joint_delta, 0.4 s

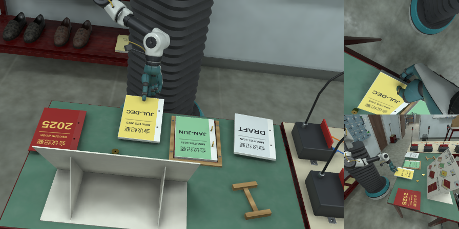R joints -20 42 103 16 -67 -107, 324 -538 44, 51 -72 -47, -21 42 -88, 7, tips 16 40 121, 23 61 124, 6 63 124, -10 41 61, -22 40 55. Torso joints 430. Base. Camera 1089 -1396 991, -44 61 -66, 74 66 11

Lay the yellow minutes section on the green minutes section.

R484468500405527462493t500513495i500492498m500491497r500500499l500500499 B500500500
